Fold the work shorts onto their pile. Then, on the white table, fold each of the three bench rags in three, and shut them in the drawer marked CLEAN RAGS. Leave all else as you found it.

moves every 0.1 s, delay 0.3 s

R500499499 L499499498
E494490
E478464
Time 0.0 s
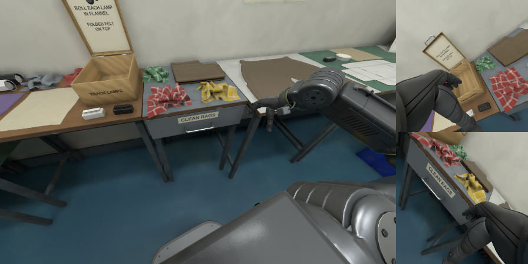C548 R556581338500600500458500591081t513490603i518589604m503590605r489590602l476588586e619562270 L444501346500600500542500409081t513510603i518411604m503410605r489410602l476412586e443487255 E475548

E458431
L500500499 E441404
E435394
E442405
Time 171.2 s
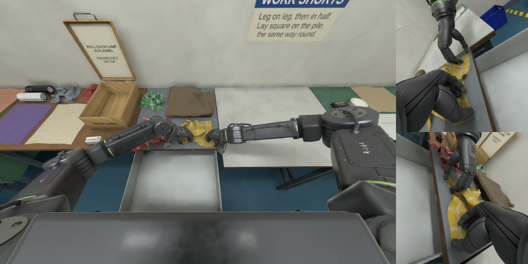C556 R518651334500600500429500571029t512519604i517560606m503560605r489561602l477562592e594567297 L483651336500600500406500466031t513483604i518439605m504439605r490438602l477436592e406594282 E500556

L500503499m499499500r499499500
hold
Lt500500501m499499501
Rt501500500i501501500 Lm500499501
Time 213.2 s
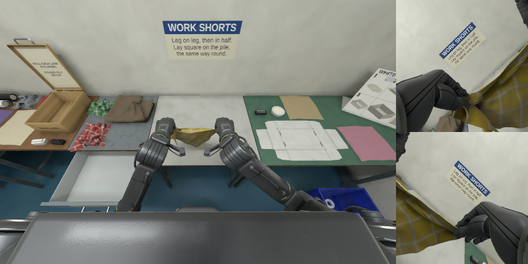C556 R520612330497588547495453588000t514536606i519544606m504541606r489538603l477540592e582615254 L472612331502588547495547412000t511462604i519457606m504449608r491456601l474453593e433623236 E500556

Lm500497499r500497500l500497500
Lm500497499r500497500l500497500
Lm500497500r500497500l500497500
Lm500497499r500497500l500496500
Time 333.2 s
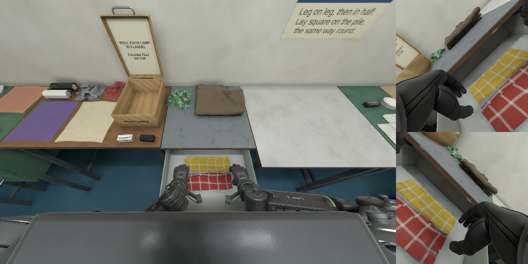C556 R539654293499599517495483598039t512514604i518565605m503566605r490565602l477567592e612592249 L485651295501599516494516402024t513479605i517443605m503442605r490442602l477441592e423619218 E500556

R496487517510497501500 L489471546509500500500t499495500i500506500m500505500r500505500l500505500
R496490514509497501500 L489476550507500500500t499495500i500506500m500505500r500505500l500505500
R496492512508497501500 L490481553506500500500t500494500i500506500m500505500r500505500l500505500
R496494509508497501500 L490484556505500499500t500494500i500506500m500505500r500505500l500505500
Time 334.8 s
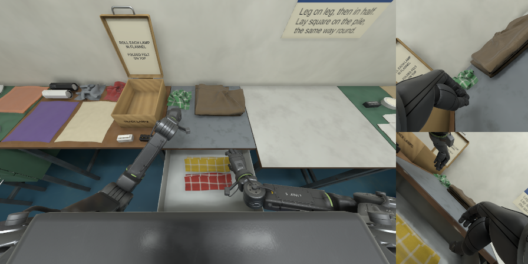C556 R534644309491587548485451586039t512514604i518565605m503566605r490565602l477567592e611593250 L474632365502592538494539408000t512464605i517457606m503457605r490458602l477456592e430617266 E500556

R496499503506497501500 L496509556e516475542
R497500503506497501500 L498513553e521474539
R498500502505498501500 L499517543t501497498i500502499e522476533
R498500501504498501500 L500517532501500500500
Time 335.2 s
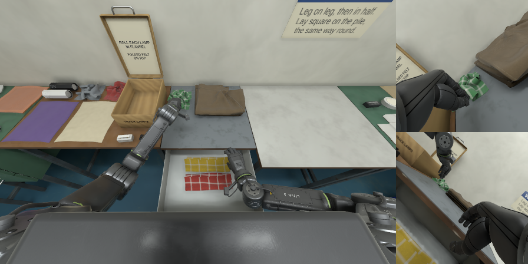C556 R533644310489584554484445582039t512514604i518565605m503566605r490565602l477567592e611593250 L473634384503592540494540408000t512465605i518457606m503457605r490458602l477456592e434610280 E500556

L500513518t501496498
L499507508t501493498i500502499
Lt501493498i500501500
Lt501491498i500504499m500501500r500504500l500504500
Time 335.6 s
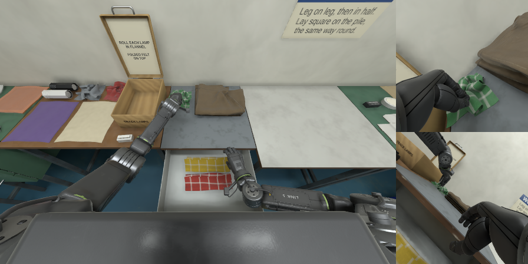C556 R533644311487581557483441579039t512514604i518565605m503566605r490565602l477567592e610594250 L473639397503591540494540409000t512466604i518459605m503457605r490458602l477456592e440603288 E500556

Lt502486495i499507497m500503499
Lt503483494i498510496
Li498510496
hold
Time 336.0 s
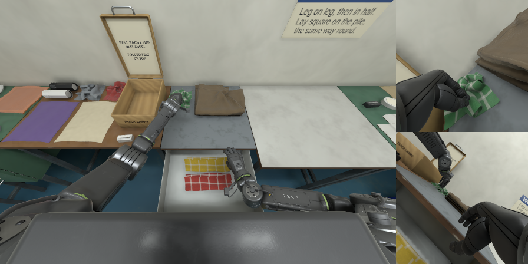C556 R533644311487581557482441579039t512514604i518565605m503566605r490565602l477567592e611594250 L473640398502591541494541409000t511463604i518458605m503457605r490460602l477459592e441603289 E500556

hold
Lm501504498
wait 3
Lm500504498
hold
L499500499
L499504499
L499507499
L500510499
L500511499
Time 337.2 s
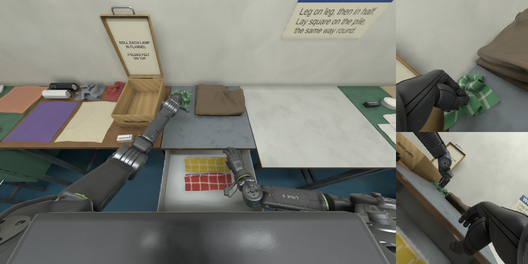C556 R533644311487581557482441579039t512514604i518565605m503566605r490565602l477567592e611594250 L473640397502591541494541409000t511462604i517458605m503457605r490462602l477460592e441603289 E500556

L500511499
L499510499
L499507499
hold
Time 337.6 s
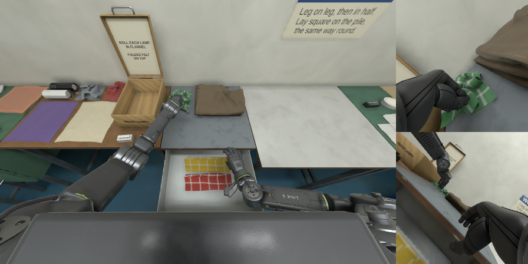C556 R533644311487581557482441579039t512514604i518565605m503566605r490565602l477567592e611594250 L473643398502591541494541409000t511462604i517458605m503457605r490462602l477460592e442603289 E500556

hold
hold
hold
hold
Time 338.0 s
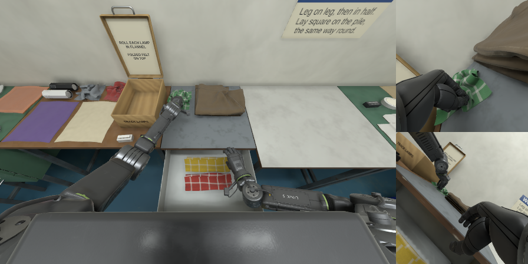C556 R533644311487581557482441579039t512514604i518565605m503566605r490565602l477567592e611594250 L473645398502591541494541409000t511462604i517458605m503457605r490462602l477460592e443603289 E500556

L500499496
L500500490
L500501482500499499500
L500501473
L501501467
L501501464
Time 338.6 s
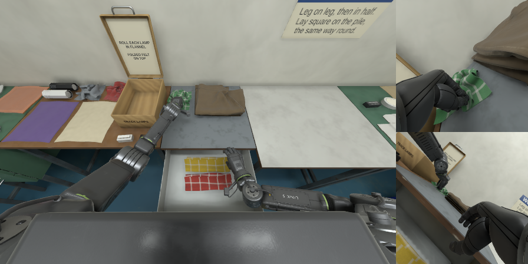C556 R533644311487581557482441579039t512514604i518565605m503566605r490565602l477567592e610594250 L473646395502591541494541409000t511462604i517458605m503457605r490462602l477460592e442605287 E500556

L502502464
L502502464
L503503464
L503503463
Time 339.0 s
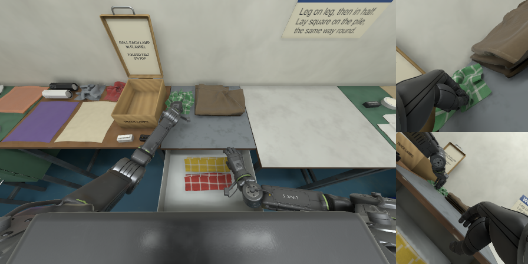C556 R533644311487581557482441579039t512514604i518565605m503566605r490565602l477567592e611594250 L473646385503591541495541409000t510462604i517458605m503457605r490462602l477460592e438611278 E500556

L505503463
L506504464
L507507466
L510509467
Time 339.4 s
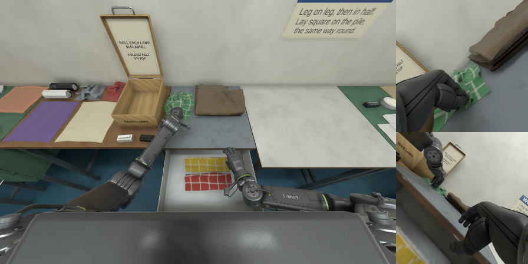C556 R533644311487581557482441579039t512514604i518565605m503566605r490565602l477567592e611594250 L475646374503591541495541409000t510461604i517458605m503456605r490462602l477460592e436617268 E500556

L511511468
L513513467
L514514467
L515515467
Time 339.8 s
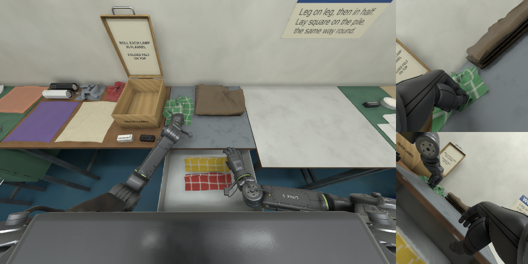C556 R533644312487581557482441579039t512514604i518565605m503566605r490565602l477567592e610594251 L477647364503591542495542409000t510458603i517457606m503456606r490462602l477460592e436620260 E500556

L515516467
L515516466
L516517466
L516518466
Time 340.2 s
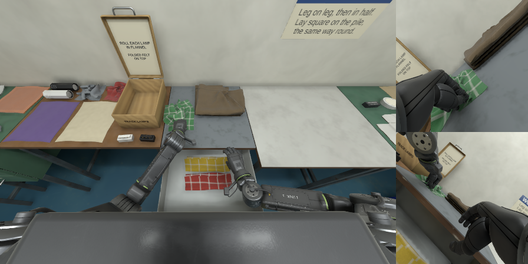C556 R533644312487581558482441579039t512514604i518565605m503566605r490565602l477567592e610594251 L482647355503590543495543410000t510457602i517456606m503454606r490462602l477460592e438623252 E500556

L517518467t504491496
L518519467
R500500502 L517519470
L514518475
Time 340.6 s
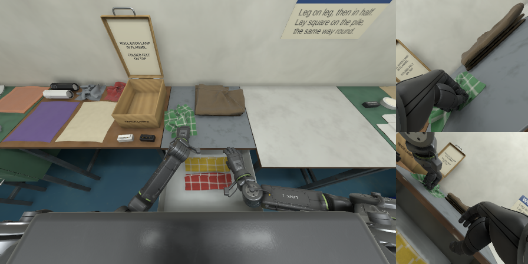C556 R533644312487581558482441579039t512514604i518565605m503566605r490565602l477567592e610594252 L487647345503590543495544410000t510457602i517455606m503453606r490462602l477460592e441624244 E500556

L510518482
hold
hold
hold
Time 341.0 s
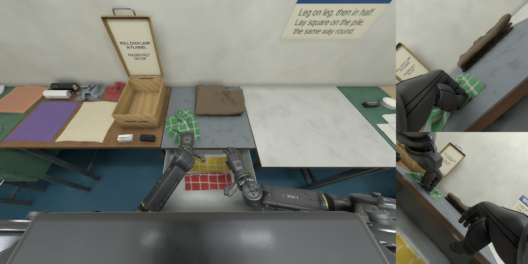C556 R533644312487581558482441579039t512514604i518565605m503566605r490565602l477567592e611594252 L491647337503590544496544410000t510456602i517454607m503452606r490462602l477460592e444624237 E500556

hold
L501517499
L500511498e493500505
L500505497e486500510
L499498497e481499514
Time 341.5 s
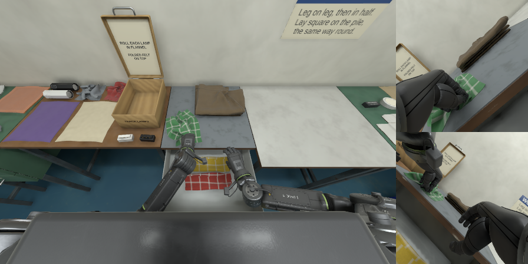C556 R533644312487581558482441579039t512514604i518565605m503566605r490565602l477567592e611594252 L492647336503590544496544410000t510456602i517454607m503452606r490462602l477460592e444624236 E500556

L498492497e479498516
L498486498e479497518
L498482498e480496519
L499485497e486496514
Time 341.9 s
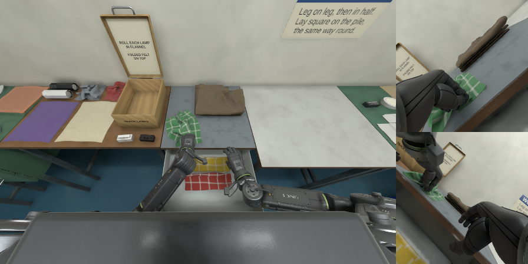C556 R533644312487581557482441579039t512514604i518565605m503566605r490565602l477567592e610594251 L492646334503591541495541409000t510459603i517458606m503456606r490462602l477460592e439624238 E500556

L499491498
R499500499
hold
Lt503498499i500503499m500503498r500496500l500497500
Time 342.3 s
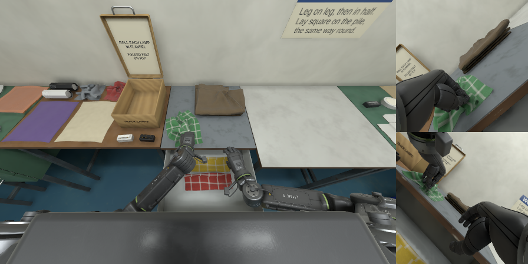C556 R533644312487581557482441579039t512514604i518565605m503566605r490565602l477567592e611594250 L491642333503591541495541409000t510459603i517459605m503456606r490462602l477460592e434623243 E500556

Ll500496500
Lt503499500i500502499m501502499
Lt503499500i500502499m501502499
Lt502499500
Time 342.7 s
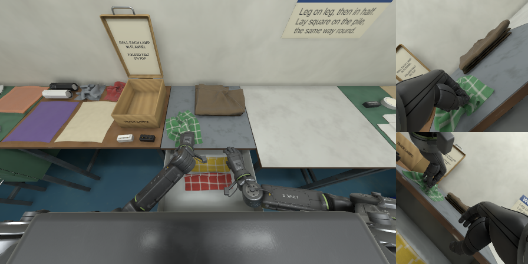C556 R533644312487581557482441579039t512514604i518565605m503566605r490565602l477567592e611594250 L491641333503591541495541409000t510461603i518458605m503456606r490459602l477458592e434623243 E500556

Lt502499499i501500500m500501499
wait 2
Lt501498499
Li500501500m500502499
hold
Rt500497500i500502500m500502500r500503500l500502500 L499499499
R497500500501500500500t500492500i500508500m500507500r500508500l500508500 L496495496503501500500t501505501i500495502m500496501r499494501l499494501
R495500501t500487500i500513500m500513500r500513500l501510499 L492491493506502500500t500519502i501484502m500487501r499486501l498485502
R491500503502500500500t500485500i500515500m500515500r500515500l501511497 L488490491508503500500t500529501i501474501m499478501r500477501l499478501
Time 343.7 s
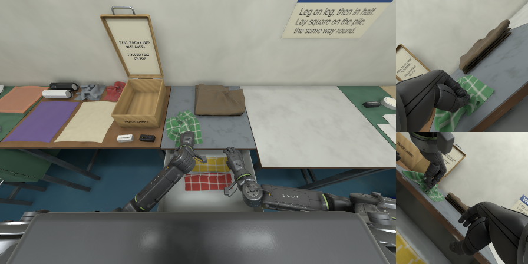C556 R533644312487581557482441579039t512514604i518566605m503566605r490565602l477567592e610594250 L491641333503591541495541409000t511462603i519458606m503456605r490458602l477456592e434623243 E500556

R489499504502499500500l500508497 L486491489509504500500t500525500i501476500m500478499r500478499l501479499
R487499506502499500500e491508509 L482494487510504500500t501515499i499483498r501485499l501486498
R485500506502499500500e490508509 L479498484511505499500i498493498l501493499
R482501508503499500500e487511510 L476500482511505499500
